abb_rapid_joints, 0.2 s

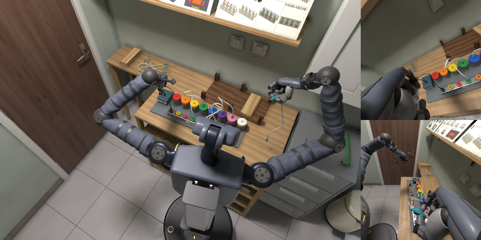R joints 115 55 -49 93 133 -105 30, 334 -214 1418, -31 29 -91, 68 73 0, 2, tips 19 34 106, 18 57 108, 7 46 63, -10 43 56, -22 42 51. L joints 126 76 -83 121 93 -96 45, 421 321 1251, 0 1 -100, -100 0 0, 15, tips 17 -26 106, 17 -68 108, 7 -44 74, -10 -41 66, -21 -39 60. Torso joints 721. Base. Camera -403 -23 2204, 55 17 -81, 26 -96 -3
T_ROB_R: MoveAbsJ [115.2,55.0,-48.5,92.9,132.9,-104.7,30.2], vmax, fine, tool0;
T_ROB_R: g_MoveTo 2.1;
T_ROB_R: Set_thumb [18.6,34.3,105.9];
T_ROB_R: Set_index [18.4,57.2,107.8];
T_ROB_R: Set_middle [6.6,45.5,62.5];
T_ROB_R: Set_ring [-10.4,43.2,55.6];
T_ROB_R: Set_little [-21.9,41.6,50.7];
T_ROB_L: MoveAbsJ [125.8,75.6,-82.5,120.9,92.7,-95.8,45.2], vmax, fine, tool0;
T_ROB_L: g_MoveTo 15.0;
T_ROB_L: Set_thumb [16.8,-25.7,106.1];
T_ROB_L: Set_index [17.1,-67.9,108.0];
T_ROB_L: Set_middle [6.6,-43.6,74.1];
T_ROB_L: Set_ring [-9.7,-40.5,66.5];
T_ROB_L: Set_little [-21.0,-39.0,59.7];
Set_torso [720.9];
Set_base [0.0,0.0,0.0];

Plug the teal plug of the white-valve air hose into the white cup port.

T_ROB_R: MoveAbsJ [115.0,54.7,-48.5,92.7,132.9,-104.6,29.8], vmax, fine, tool0;
T_ROB_R: g_MoveTo 0.1;
T_ROB_R: Set_thumb [18.9,41.5,102.6];
T_ROB_R: Set_index [19.4,49.9,103.6];
T_ROB_R: Set_middle [6.6,44.7,63.2];
T_ROB_R: Set_ring [-10.7,43.5,55.3];
T_ROB_R: Set_little [-21.4,41.6,50.7];
T_ROB_L: MoveAbsJ [125.4,74.6,-82.6,120.5,92.5,-95.3,45.4], vmax, fine, tool0;
T_ROB_L: Set_thumb [16.6,-26.0,106.2];
T_ROB_L: Set_index [16.5,-67.8,107.9];
T_ROB_L: Set_middle [6.6,-43.6,74.0];
T_ROB_L: Set_ring [-9.8,-40.0,66.2];
T_ROB_L: Set_little [-21.1,-38.7,59.2];
Set_base [0.0,0.0,-0.8];
